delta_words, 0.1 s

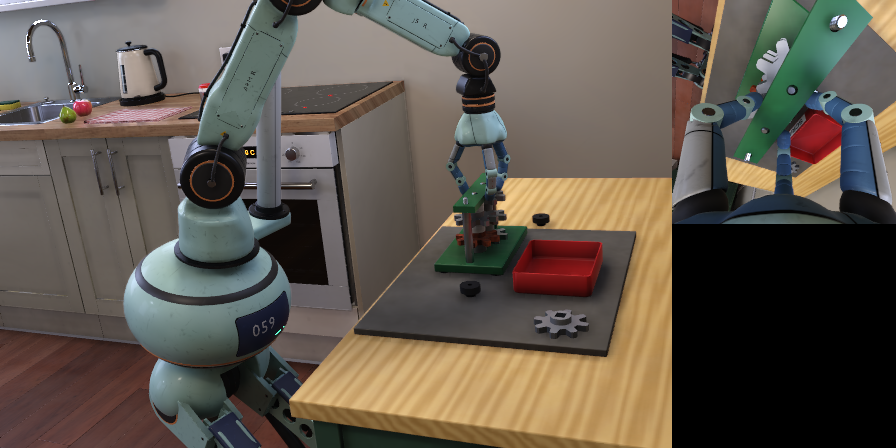R 229 440 1444, -1 100 0, 91 0 -41, 55, tips 0 -36 147, 30 18 147, -31 18 147. Base. Camera 587, -4 31 95, 99 12 0

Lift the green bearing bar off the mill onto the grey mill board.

R right 0 close 7t500501499i498499499m502499499
